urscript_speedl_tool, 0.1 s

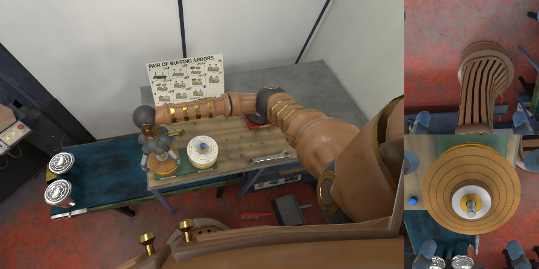R -183 818 369, 0 100 0, -55 0 -84, 165, tips 0 -93 179, 93 0 179, 0 92 179, -92 -1 179. L -615 630 -327, 0 100 0, -79 0 61, 195, tips 0 110 179, 110 0 179, 0 -110 179, -110 0 179. Base. Head -17 60. Camera 989, 0 87 50, 100 0 0

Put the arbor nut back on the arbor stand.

speedl(in_tool([-0.001, 0.001, -0.134, 0.00, 0.00, 0.00]), a=5) # right
rq_move(69) # right
set_thumb([0.000, 0.035, 0.000]) # right
set_index([-0.040, 0.000, 0.005]) # right
set_middle([0.000, -0.039, 0.000]) # right
set_ring([0.039, -0.004, 0.004]) # right
speedl(in_tool([0.000, 0.000, 0.000, 0.00, 0.00, 0.00]), a=5) # left
rq_move(0) # left
set_thumb([0.000, 0.000, 0.000]) # left
set_index([0.000, 0.000, 0.000]) # left
set_middle([0.000, 0.000, 0.000]) # left
set_ring([0.000, 0.000, 0.000]) # left
set_base([0.000, 0.000, 0.00])
set_head([0.00, 0.00])
